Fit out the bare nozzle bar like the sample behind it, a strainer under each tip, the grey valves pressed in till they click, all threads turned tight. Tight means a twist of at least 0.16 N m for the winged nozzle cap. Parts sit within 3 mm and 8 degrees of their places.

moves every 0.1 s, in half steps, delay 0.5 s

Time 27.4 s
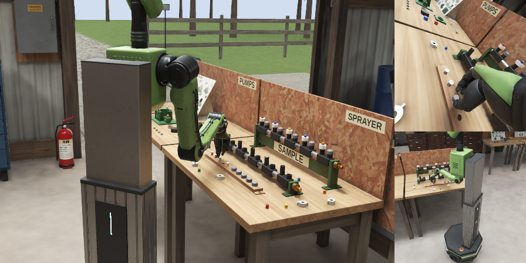C515 R532673776500600500538500592020t515529625i523564626m506565625r490540566e498639686

hold
Rt500506499i500495499m500497500
Rt500507499i500494499m500496500
Ri500494500m500496501
Rt500504500i500496500m500496500
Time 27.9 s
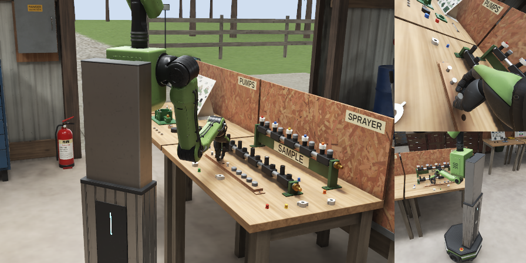C515 R532677776500600500538500593020t515529625i523564626m506565625r490540566e497639686

Rt500503500i500496500m500495500
Rt500503500i500495500m500494500
Rt499500500m500499500
Rt499499500i500495500
Rt500504498i500499499m500497498
Rt501508498m500495498r500501498
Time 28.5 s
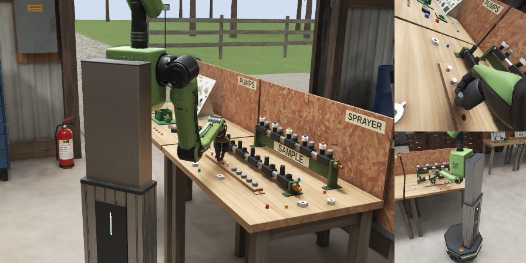C515 R532677776500600500538500593007t515536624i523557625m506560625r490540566e497639686

Rt501507498r500500497
Rt501505499m499497499
Rt500504499i499498500m499496499r500500497
hold
Ri499498499r500501498
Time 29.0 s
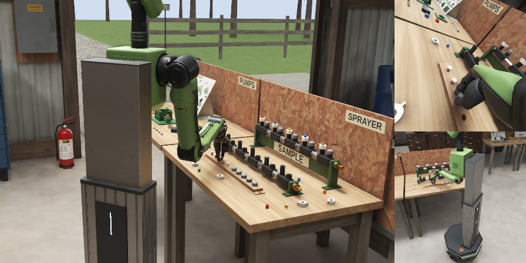C515 R532677776500600500538500593003t515536624i524553625m507558625r490540566e497639686

R500496500r500501498
R500486500
R502474500
R509462498500504500500i500499500
R522456493500508500500
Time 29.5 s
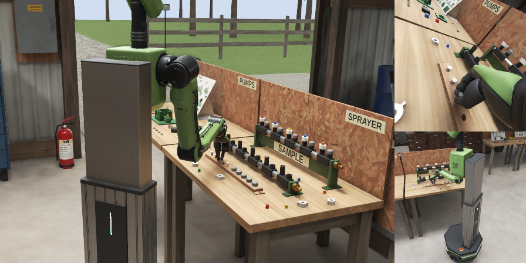C515 R532677776500600500538500592002t516538624i523554625m506557626r490540561e497639686

R547450485500518500500
R571446478500528500500
R584446475500534500500
R587448474500534500500
R585452473500534500500
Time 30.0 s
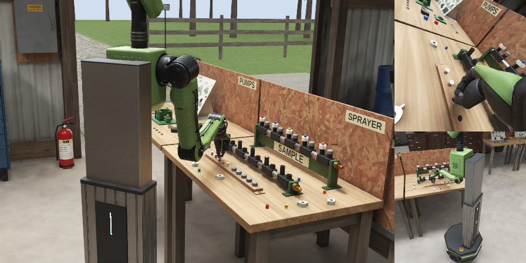C515 R533671775500600500540500592002t516538624i523554625m506557626r490541560e499639687

R582454475500534500500t498504499
R580462476500534500500
R574474477498530500500
R554492482498520500500
R531506489500512500500
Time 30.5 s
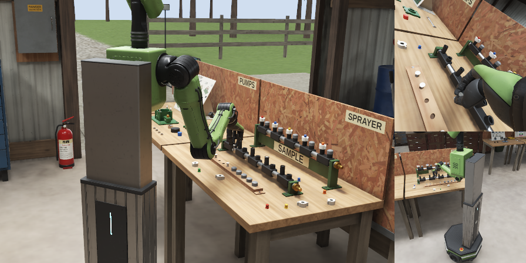C515 R552657770500600500562500578002t516538624i523554625m506557626r490541560e516635686

R514508493
hold
hold
Rt499505498
hold
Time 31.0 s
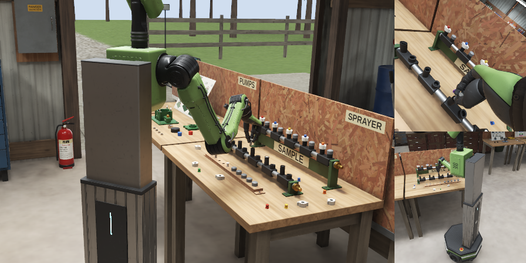C515 R569651764500600500580500560003t515538624i523554625m506557626r490541560e527631685

Rr500501499
Rm500496498
hold
R500500502t499506498
R501506504500498500500r500500499
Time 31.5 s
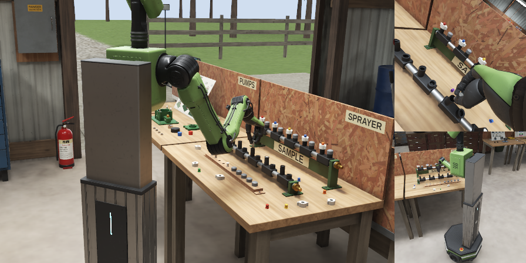C515 R571652764500600500581500559002t515538624i523554625m506557626r490541560e527631685

R502512509
R501514506500498500500i500498499
R499512504500498500500
R500514500
R500514500500498500500
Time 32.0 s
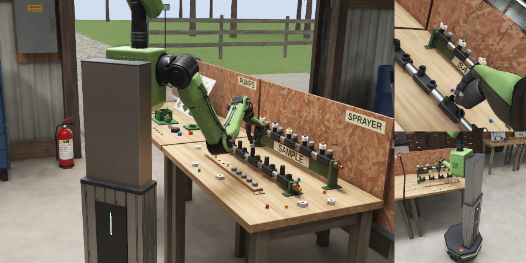C515 R571652764500600500580500559002t515538624i523554625m506557626r490542559e527631685

R498514500
R498512501500498500500
R498508500
hold
hold
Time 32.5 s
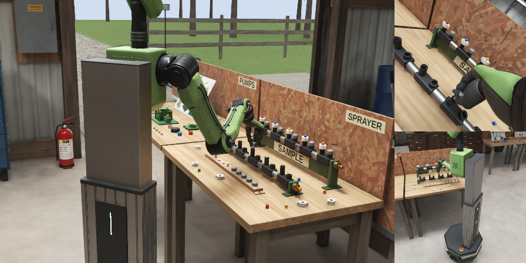C515 R571655765500600500579500561002t515538624i524553625m506557626r490542558e526631685

hold
Rt500503499i499500500m500498499
Rt499500500i500500501m500499500
Rt500498500i500502500m500501500
Rt500497500i500503500m500503500
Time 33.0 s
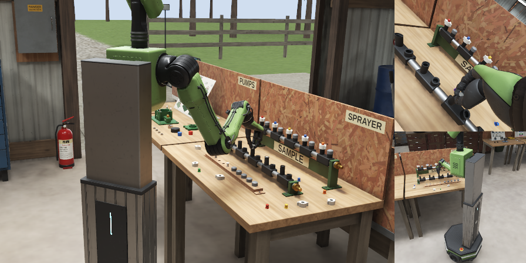C515 R571657765500600500579500562002t515538624i524553624m506557626r490542558e525632684

Rt500496500i500504500m500504500
Rt500495500i500507500m500505500r500499502
Ri500506500r500499505
Ri500505500r500499505
Rr500499505
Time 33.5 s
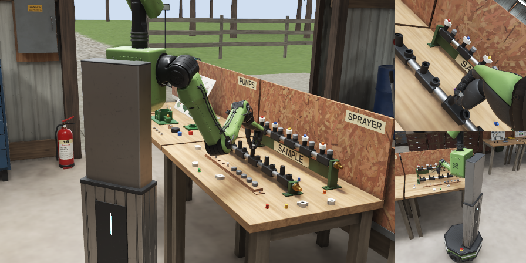C515 R571657765500600500579500562006t515536624i524555625m506559626r490542558e525632684

Rm500500499r500499504
hold
hold
hold
R495488503t500498500i500502500m500501500
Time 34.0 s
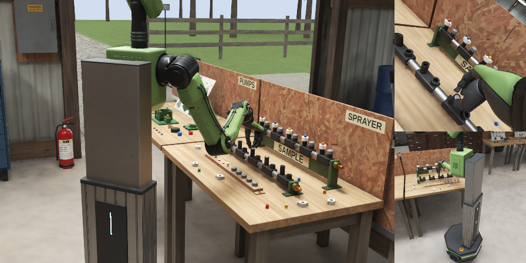C515 R571657765500600500579500562017t515531624i524562625m506564626r490541563e525632684

R488476505500496500500
R467480517500488500500
R444496526500478500500
R428512534500470500500
R423524537500466500500
R419530538500466500500
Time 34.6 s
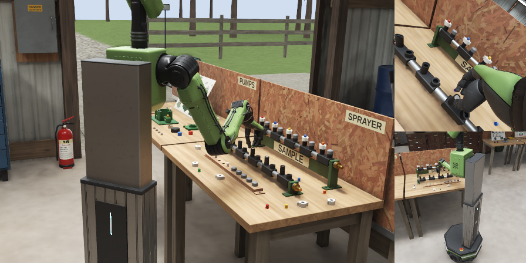C515 R570655765500600500578500562019t515530624i524564625m506564625r490540566e525632685

R417532537500466500500
R416534539500466500500
R416536541500466500500
R421536538500470500500
R431534531502474500500
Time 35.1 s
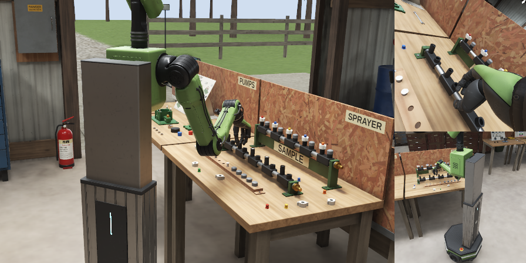C515 R552658774500600500559500580020t515529624i524565625m506564625r490540566e513635689

R452530521502484500500
R470524511500490500500
R488514505
R495504503
R498500501
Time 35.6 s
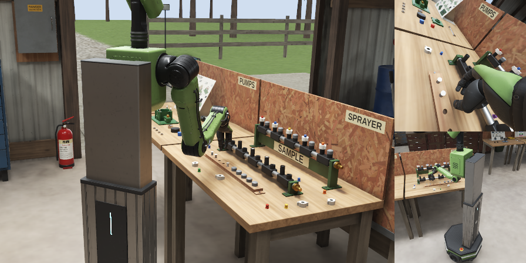C515 R532667783500600500534500594020t515529624i524565625m506565625r490540566e499636694

hold
hold
hold
R497506505500500500500
R496512509500498500500
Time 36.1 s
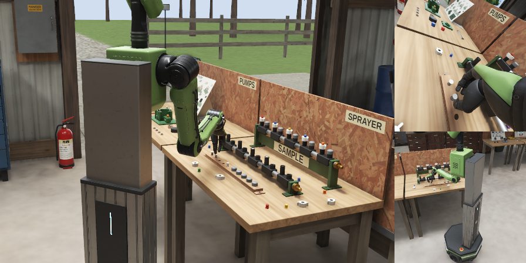C515 R528671785500600500530500595020t515529624i524565625m506565625r490540566e496636695

R496520507
R497524503
R500522500
R500514500
R500508500
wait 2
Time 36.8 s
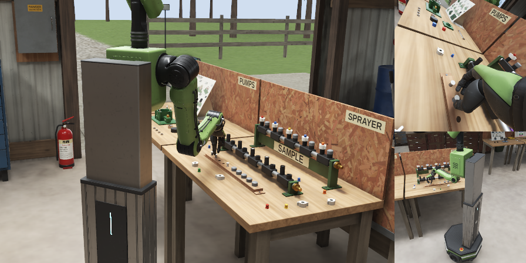C515 R528674786500600500529500596020t515529624i524565625m506565625r490540566e496636696

Rt500503500i500497500m500497500
Rt500504500i500496500m500496500
Rm500496500
Rt500503500i500496500m500496500
Rt500503500i500496500m500496500
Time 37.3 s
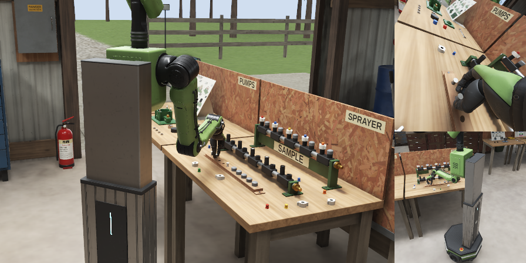C515 R528677786500600500529500596020t515529624i524565625m506564625r490540566e496636695

Ri500496500m500496500
Rt500503500i500496500m500496500
Rt500503500i500496500m500496500
Rt500499500i500496500m501500500
Ri500495500m500501500
Rt500504499i500499500m500498499
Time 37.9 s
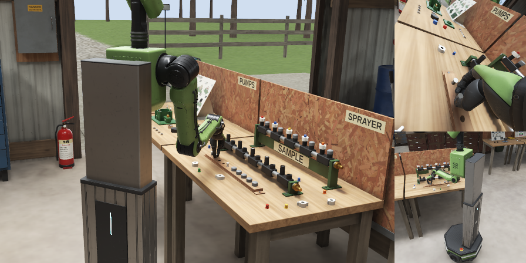C515 R528677786500600500529500596008t515534624i524558625m506558625r490540566e496636695

Rt500508498i499499498m499496498r500500498
Rt500505499i499500499m500496499r500500497
hold
Rt500504499i500499500r500500497
Ri500498499
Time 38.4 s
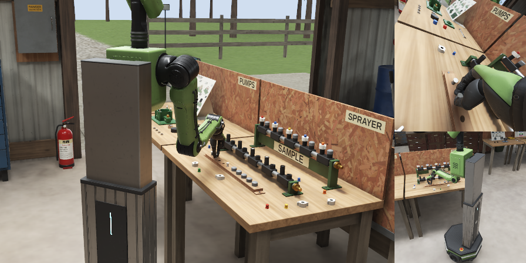C515 R528677786500600500529500596006t515534624i524553626m506557626r490540566e496636695

Rr500501498
R500498500m500496498r500501498
R500486500
R502472500t500505499r500501498
R510458502500502500500m499496498
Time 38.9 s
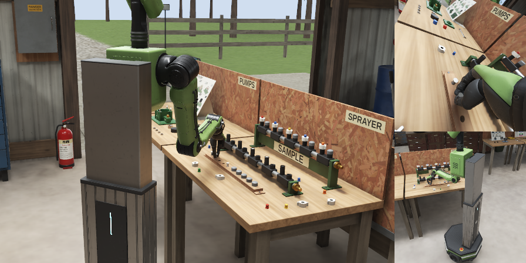C515 R528677786500600500529500596003t515536624i523553625m507556626r490540562e496636695

R523452506500506500500
R548442514500514500500
R570436519500520500500
R584434520500522500500t499505498
R587438521500524500500m500495498r500500499
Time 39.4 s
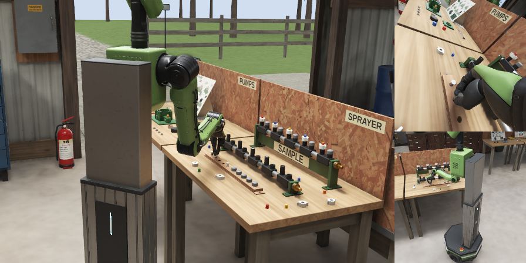C515 R529671786500600500530500596003t515536624i524553624m507556625r490542559e497636696

R582446520500522500500t499506498
R572460517500520500500
R555482511500514500500
R534502506500508500500
R516508502
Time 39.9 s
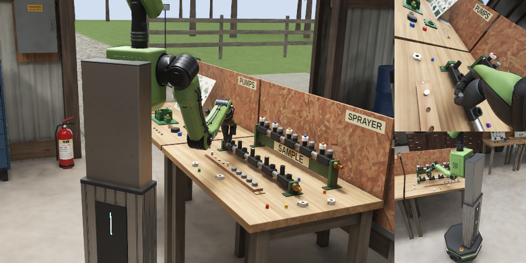C515 R546656791500600500545500589002t515537624i524553624m506556625r490542558e510630704

hold
hold
Ri500500501
hold
hold
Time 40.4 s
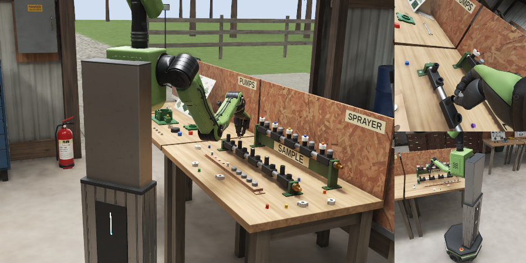C515 R558652794500600500555500584002t515537624i524553624m506556625r490542558e518624709

hold
R501506506
R500512510500498500500
R500514508
R500512502
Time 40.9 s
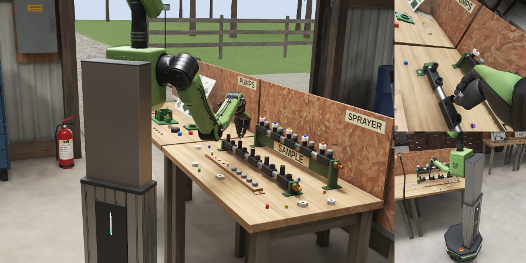C515 R558652794500600500555500584002t515537624i524553625m506556626r490542558e518624709

R500512500
R498514500
R498514500
R496514499
hold
hold
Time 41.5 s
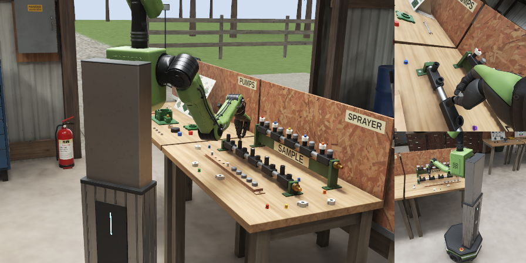C515 R558655795500600500554500584002t515537624i524553625m506556626r490542558e518624709

R500500500
hold
Rt499504499m500496498
Rt500501500m500498500
Rt500499500i500501500m500501500
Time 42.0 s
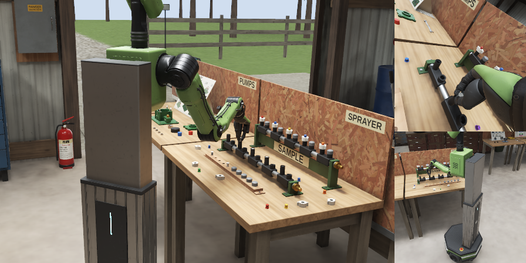C515 R558657795500600500554500584002t515537624i524553626m506556626r490542558e517625708

Rt500498500i500503500m500502500
Rt500497500i500504500m500504500
Rt500496500i500505500m500504500
Rt500496500i500508500m500505500r500499504
Rt500498500i500506500r500499505
